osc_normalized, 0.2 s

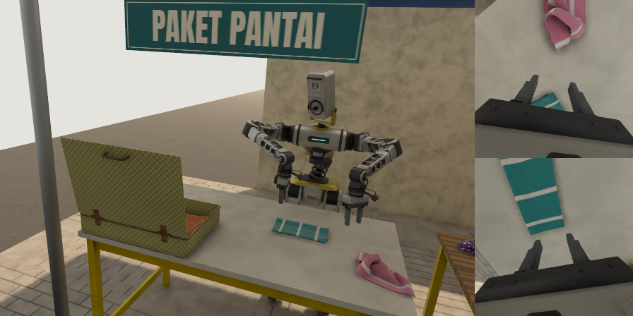R 482 -108 172, 0 0 -100, 100 0 0, 49. L 572 225 166, 7 5 -100, 73 -69 2, 59. Base. Camera 1986 142 808, -91 -30 -28, -33 94 6

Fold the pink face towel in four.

[0.000, 0.000, 0.000, 0.000, 0.000, 0.000, 0.12, 0.089, 0.109, -0.005, 0.023, -0.026, -0.180, -0.17, 0.000, 0.000, 0.000]
